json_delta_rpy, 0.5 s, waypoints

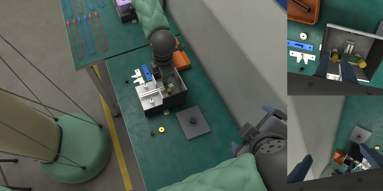R 898 -269 329, 22 56 -80, -61 -56 -56, 110. L 707 42 120, 0 0 -100, 28 -96 0, 26. Base. Camera 666 -416 836, -6 47 -88, 99 -6 -10

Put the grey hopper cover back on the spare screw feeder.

{"right": {"position": {"x": 0.2, "y": -0.4, "z": -0.5}, "rotation": {"roll": -0.7, "pitch": -0.3, "yaw": 0.4}}, "left": {"position": {"x": 4.7, "y": -5.3, "z": 30.0}, "rotation": {"roll": -0.4, "pitch": -0.2, "yaw": 0.3}, "grip": 0.23}, "base": {"forward": 0.6, "left": 0.6, "turn_left": 0.0}}
